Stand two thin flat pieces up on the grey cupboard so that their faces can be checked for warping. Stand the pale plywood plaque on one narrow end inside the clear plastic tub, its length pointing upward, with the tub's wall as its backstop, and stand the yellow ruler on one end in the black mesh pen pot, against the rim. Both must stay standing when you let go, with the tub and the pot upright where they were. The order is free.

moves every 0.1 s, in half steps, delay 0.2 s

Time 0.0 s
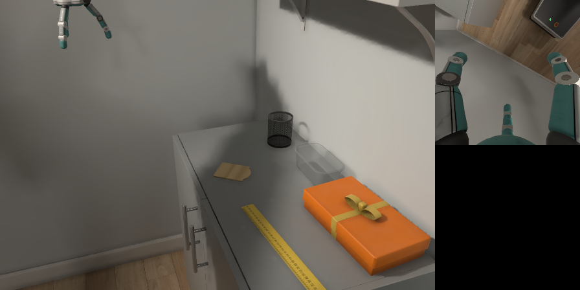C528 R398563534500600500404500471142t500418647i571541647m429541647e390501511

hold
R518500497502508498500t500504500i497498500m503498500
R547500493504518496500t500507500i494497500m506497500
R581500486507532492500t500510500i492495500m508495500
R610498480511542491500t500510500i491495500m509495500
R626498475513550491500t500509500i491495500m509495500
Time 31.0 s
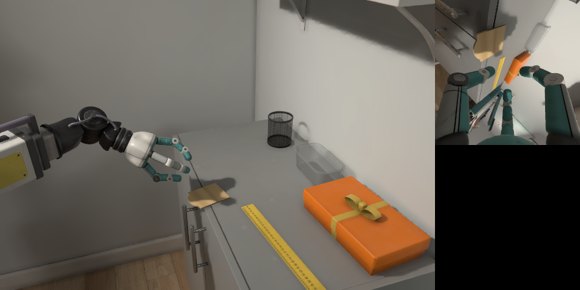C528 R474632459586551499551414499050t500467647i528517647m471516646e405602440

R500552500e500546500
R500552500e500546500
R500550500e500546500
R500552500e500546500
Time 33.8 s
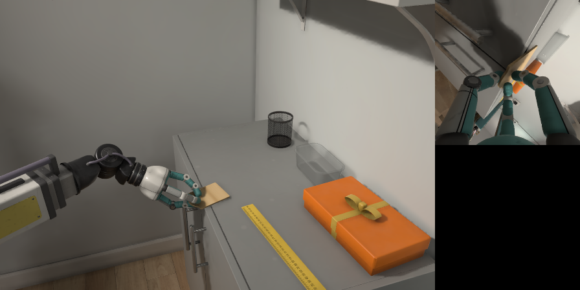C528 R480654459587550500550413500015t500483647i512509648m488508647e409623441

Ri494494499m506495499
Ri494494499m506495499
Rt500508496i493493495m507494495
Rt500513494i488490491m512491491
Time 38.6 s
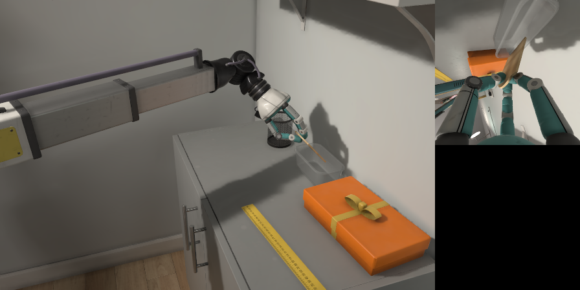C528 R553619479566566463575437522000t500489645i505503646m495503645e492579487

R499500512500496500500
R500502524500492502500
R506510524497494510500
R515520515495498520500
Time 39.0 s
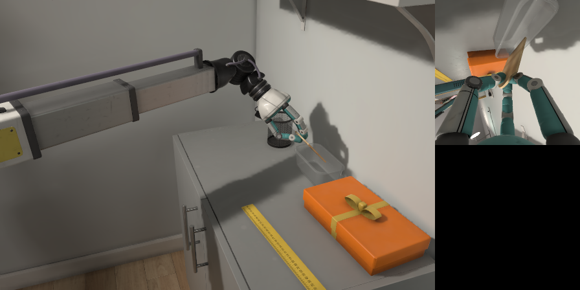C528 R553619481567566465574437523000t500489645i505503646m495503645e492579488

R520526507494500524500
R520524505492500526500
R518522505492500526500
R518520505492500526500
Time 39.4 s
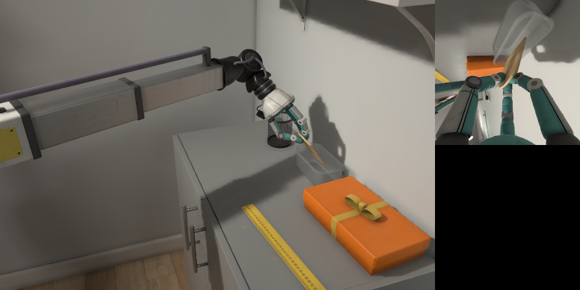C528 R555623484560572464580446526000t500489645i505503646m495503645e498579491

R514518503492500526500
R510516503492500526500
R508514503492500526500
R504512502492500526500
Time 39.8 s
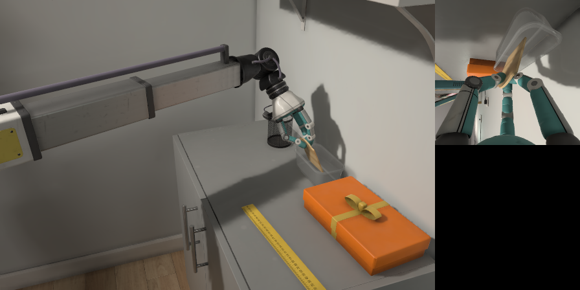C528 R558628484546579459588463529000t500489645i505503646m495503645e509579495

R502508502494500522500
R500506500495500520500
R500504498495500514500
R500502500497500510500
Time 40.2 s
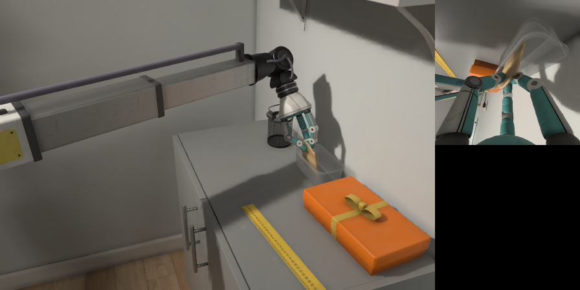C528 R559630485532584455593481531000t500489645i505503646m495503645e519579498

R500500500
hold
hold
hold
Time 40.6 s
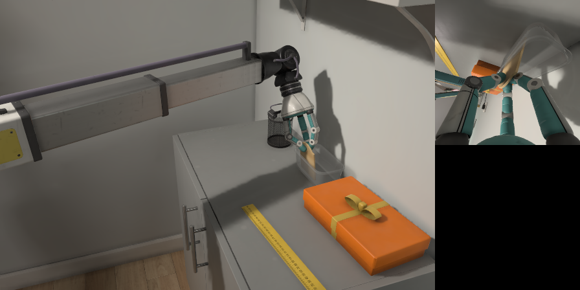C528 R559631485525585454594489531000t500489645i505503646m495503645e522579499

hold
R500502500
R500506500
R500508500
R500498500e500498500
hold
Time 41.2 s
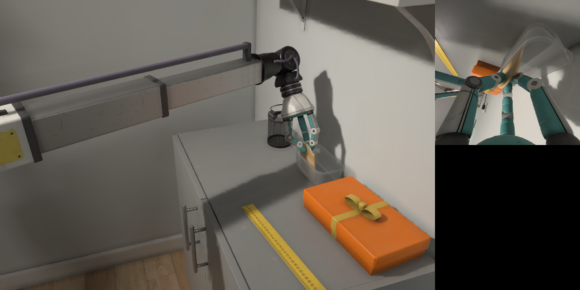C528 R559632485525585454594489531000t500489645i505503646m495503645e522579499

hold
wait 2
Rt500514492i482489486m518489486
Rt500505498i494496496m506496496
Rt500499500i501500500m499500500
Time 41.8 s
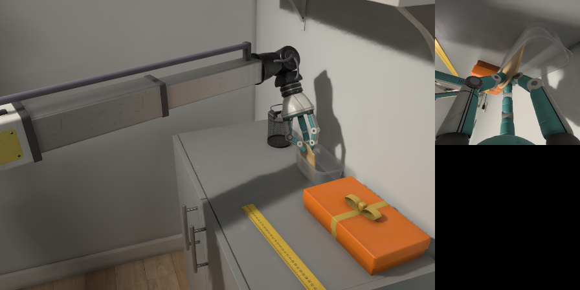C528 R559631485525585454594489531000t500489645i505503646m495503645e522579499

Ri502500500m498500500
Ri502500500m498500500
Rt500500499
Rt500498499i503501499m497501499
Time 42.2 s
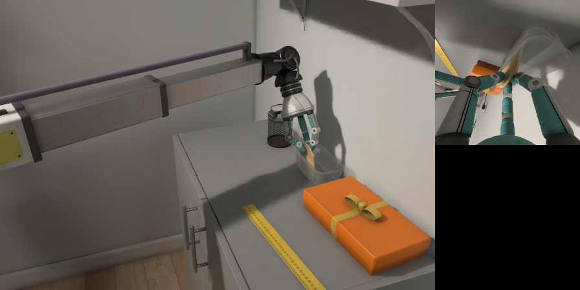C528 R559631485525585454594489531005t500486646i507504646m493504646e522579499

Rt500493500i508504500m491504500
Rt500487500i513507500m486508500
Rt500486501i514508501m487508501
Rt500487501i513507501m488507501
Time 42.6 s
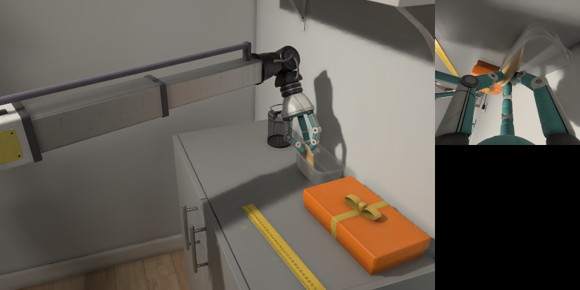C528 R559631485525585454594489531014t500482645i512507646m488506645e522579499

Rt500489501i511506501m490506501
Rt500489500i510506500m490506500
Rt500490500i509506500m490506500
Rt500494500
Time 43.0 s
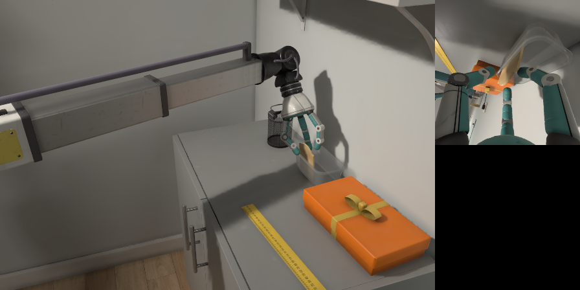C528 R559631485525585454594489531048t500466647i527515647m474515647e522579499

Rt500498500
R500498500t500501500i502501500
R498492502492500495500
R494480506484500493500
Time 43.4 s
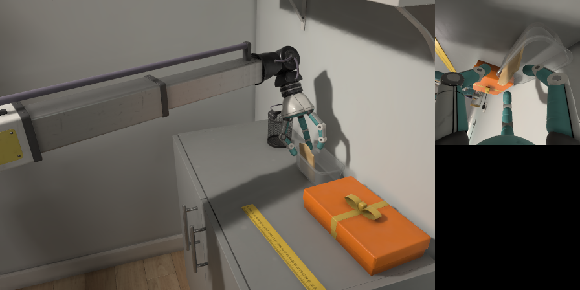C528 R559631485525585454594489531064t500458646i534520647m466519646e522579499

R484468523479500488500t500501500
R475460542473500484500
R464458558473500484500
R458462561477500488500
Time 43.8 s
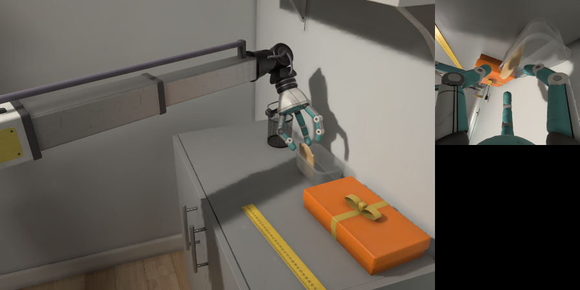C528 R557626487530577444594487532064t500460646i534520647m465520646e519579505

R458466555483500491500
R461472547486500493500
R469480536488500493500
R478488525492500495500
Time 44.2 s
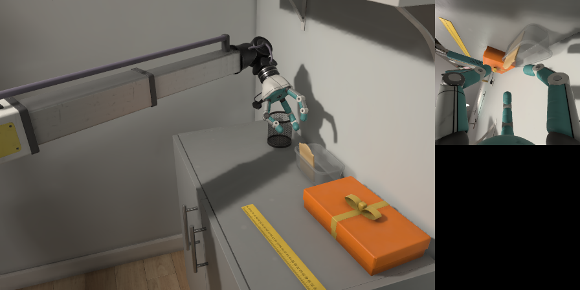C528 R549619499537565433592484535064t500460646i534520647m465520646e509579522

R489494513
hold
hold
hold
